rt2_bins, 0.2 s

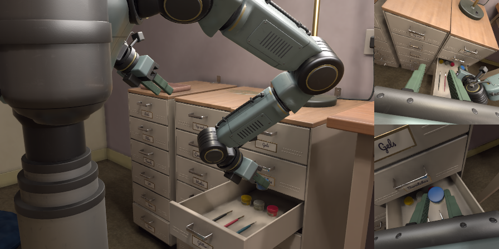R 315 -423 139, 43 -65 -63, -83 -56 1, 32. L 359 -149 388, 49 -59 -64, -70 -71 12, 47. Camera -591 -284 530, 97 7 -25, 7 -100 -1

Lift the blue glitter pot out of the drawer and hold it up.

0 137 138 149 128 128 157 199 133 116 121 117 114 114 146
